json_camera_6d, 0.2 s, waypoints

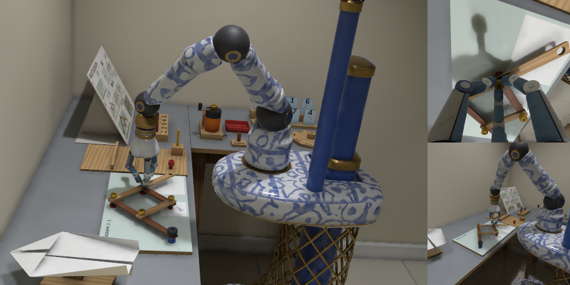R -219 114 1681, -10 90 41, 98 17 -12, 13, tips 0 -12 145, 12 6 146, -15 9 146. Base. Camera 862, 10 -91 -40
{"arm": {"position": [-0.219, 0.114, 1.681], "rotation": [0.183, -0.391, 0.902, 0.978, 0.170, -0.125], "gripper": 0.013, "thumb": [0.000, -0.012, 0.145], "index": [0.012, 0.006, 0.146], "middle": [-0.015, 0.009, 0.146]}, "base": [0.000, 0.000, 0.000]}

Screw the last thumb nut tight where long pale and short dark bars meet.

{"arm": {"position": [-0.218, 0.114, 1.682], "rotation": [0.184, -0.396, 0.900, 0.978, 0.170, -0.125], "gripper": 0.008, "thumb": [0.000, -0.012, 0.145], "index": [0.011, 0.006, 0.145], "middle": [-0.014, 0.008, 0.145]}, "base": [0.000, 0.000, 0.000]}
